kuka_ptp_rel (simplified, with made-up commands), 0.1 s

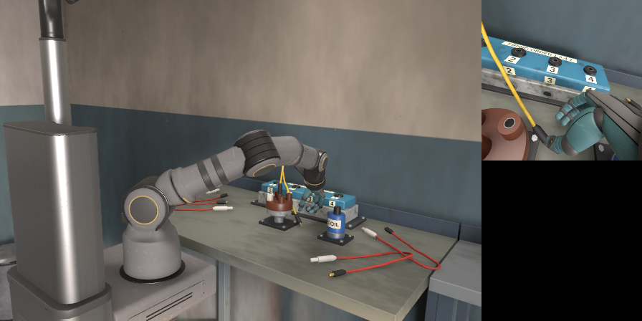R joints 55 61 64 76 136 -44 -147, 613 -80 59, -8 48 -87, 93 -29 -24, 28, tips 12 19 104, 18 59 105, 3 59 106. Torso joints 519. Base. Camera -480 -706 463, 76 62 -19, 64 -77 1

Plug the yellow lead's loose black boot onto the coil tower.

PTP_REL {A1 -0.23, A2 0.14, A3 -0.44, A4 0.72, A5 -0.45, A6 0.92, A7 0.65}
GRIP(27.5)
